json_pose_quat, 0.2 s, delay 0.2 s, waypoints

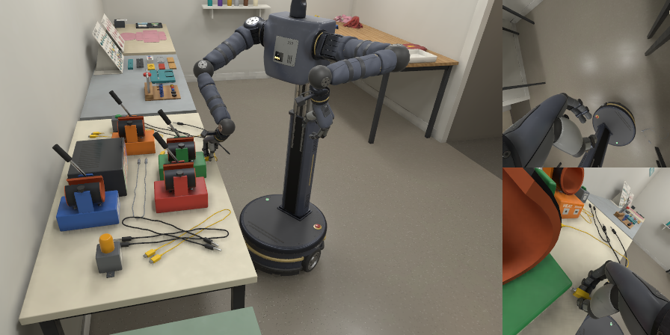R 459 -148 815, 10 -3 -99, -22 -98 1, 9, tips 15 33 125, 24 57 126, 7 58 125, -10 40 66, -22 39 59. L 440 370 1132, -23 -63 -74, 14 -78 62, 30, tips 15 -24 124, 23 -69 125, 6 -69 125, -10 -40 66, -21 -39 60. Base. Camera 1502 1019 1711, -65 -56 -52, -67 74 4
{"right": {"position": [0.459, -0.148, 0.815], "rotation": [0.009, 0.993, -0.109, 0.050], "gripper": 0.009, "thumb": [0.015, 0.033, 0.125], "index": [0.024, 0.057, 0.126], "middle": [0.007, 0.058, 0.125], "ring": [-0.010, 0.040, 0.066], "little": [-0.022, 0.039, 0.059]}, "left": {"position": [0.440, 0.370, 1.132], "rotation": [0.334, 0.933, 0.027, -0.133], "gripper": 0.030, "thumb": [0.015, -0.024, 0.124], "index": [0.023, -0.069, 0.125], "middle": [0.006, -0.069, 0.125], "ring": [-0.010, -0.040, 0.066], "little": [-0.021, -0.039, 0.060]}, "base": [0.000, 0.000, 0.000]}

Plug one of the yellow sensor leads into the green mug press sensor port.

{"right": {"position": [0.460, -0.146, 0.812], "rotation": [0.006, 0.993, -0.109, 0.050], "gripper": 0.000, "thumb": [0.018, 0.061, 0.113], "index": [0.022, 0.045, 0.121], "middle": [0.006, 0.048, 0.120], "ring": [-0.010, 0.040, 0.063], "little": [-0.021, 0.039, 0.057]}, "left": {"position": [0.441, 0.371, 1.131], "thumb": [0.015, -0.024, 0.125], "ring": [-0.010, -0.040, 0.067], "little": [-0.021, -0.040, 0.059]}, "base": [0.000, 0.000, -0.001]}
